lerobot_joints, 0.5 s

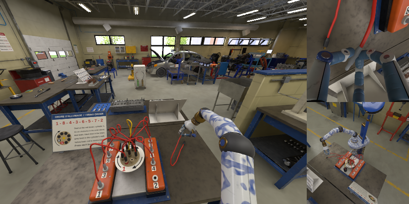R joints 11 50 20 61 15 68 -75, 667 109 164, 6 48 -87, 31 82 48, 6, tips 0 -16 145, 7 6 141, -4 6 141. Torso joints 558. Base. Camera 29 173 752, 86 22 -46, 25 -97 0
{"j1.pos": 11.1, "j2.pos": 49.6, "j3.pos": 19.7, "j4.pos": 60.8, "j5.pos": 15.1, "j6.pos": 67.7, "j7.pos": -75.0, "grip.pos": 4, "thumb_x.pos": 0.0, "thumb_y.pos": -15.5, "thumb_z.pos": 145.1, "index_x.pos": 6.8, "index_y.pos": 6.1, "index_z.pos": 141.5, "middle_x.pos": -4.3, "middle_y.pos": 6.5, "middle_z.pos": 140.9, "t1.pos": 557.9, "forward.pos": 0.0, "left.pos": 0.0, "turn_left.pos": 0.0}

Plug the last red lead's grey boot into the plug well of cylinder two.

{"j1.pos": 20.7, "j2.pos": 46.1, "j3.pos": 22.9, "j4.pos": 67.5, "j5.pos": 35.5, "j6.pos": 71.2, "j7.pos": -60.8, "grip.pos": 4, "thumb_x.pos": 0.0, "thumb_y.pos": 5.9, "thumb_z.pos": 132.9, "index_x.pos": -11.1, "index_y.pos": -6.8, "index_z.pos": 127.3, "middle_x.pos": 12.4, "middle_y.pos": -6.9, "middle_z.pos": 127.1, "t1.pos": 557.4, "forward.pos": 0.0, "left.pos": 0.0, "turn_left.pos": 0.0}
